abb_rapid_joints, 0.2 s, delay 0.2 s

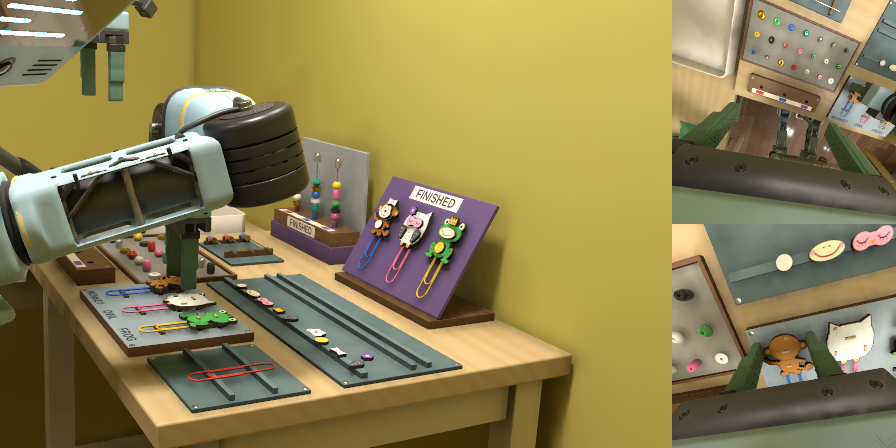R joints 145 22 -94 108 -74 87 -89, 456 -45 22, 0 1 -100, -10 -99 -1, 54. L joints 168 38 -84 96 128 -115 68, 426 193 264, 0 0 -100, 0 -100 0, 110. Torso joints 236. Base. Camera -38 -1115 346, 57 80 -20, 82 -57 5
T_ROB_R: MoveAbsJ [144.9,22.0,-94.2,107.9,-73.9,87.1,-89.1], vmax, fine, tool0;
T_ROB_R: g_MoveTo 53.9;
T_ROB_L: MoveAbsJ [167.9,38.4,-84.0,96.1,128.1,-115.1,68.4], vmax, fine, tool0;
T_ROB_L: g_MoveTo 110.0;
Set_torso [235.9];
Set_base [0.0,0.0,0.0];

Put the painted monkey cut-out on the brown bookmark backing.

T_ROB_R: MoveAbsJ [144.6,22.1,-94.5,108.1,-74.3,86.7,-89.0], vmax, fine, tool0;
T_ROB_R: g_MoveTo 50.0;
Set_base [0.1,0.1,0.0];
